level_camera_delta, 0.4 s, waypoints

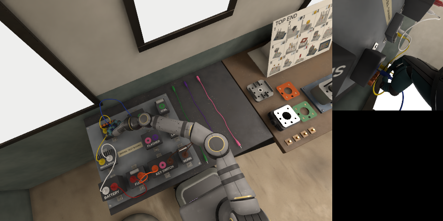R -333 821 245, -78 37 50, -54 0 -84, 2, tips 15 28 90, 16 48 91, 5 37 54. Base. Camera 901, -6 93 36, 100 6 0

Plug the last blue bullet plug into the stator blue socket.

R503502502500500500498t501509495i501492495m500500501
